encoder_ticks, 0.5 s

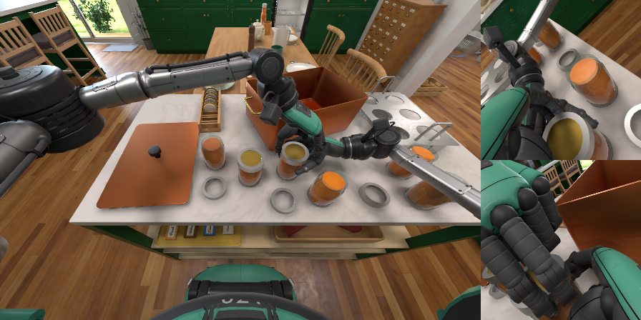R joints 26 64 -30 105 130 -55 -6, 423 -142 53, -46 78 -43, 86 51 0, 56, tips 15 12 125, 24 81 125, 7 84 125, -10 42 56, -22 42 51. L joints 97 16 -86 92 102 -59 -25, 423 -140 100, 1 0 -100, 14 99 1, 62, tips 14 -9 124, 24 -86 125, 6 -86 125, -10 -42 56, -22 -42 51. Torso joints 214. Base. Head 0 43. Camera 151 0 415, 61 0 -79, 0 -100 0
2343,2772,1704,3246,3530,1426,1981,56,15,12,125,24,81,125,7,84,125,-10,42,56,-22,42,51,3147,2227,1068,3097,3209,1374,1760,62,14,-9,124,24,-86,125,6,-86,125,-10,-42,56,-22,-42,51,214,0,0,2048,2049,2538

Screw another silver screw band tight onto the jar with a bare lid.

2344,2769,1703,3241,3529,1425,1980,41,16,49,116,23,63,122,6,65,121,-11,43,56,-21,42,51,3104,2093,1130,2859,3364,1113,1258,47,16,-31,122,23,-72,124,6,-74,123,-10,-42,57,-21,-41,51,215,0,0,2048,2049,2538
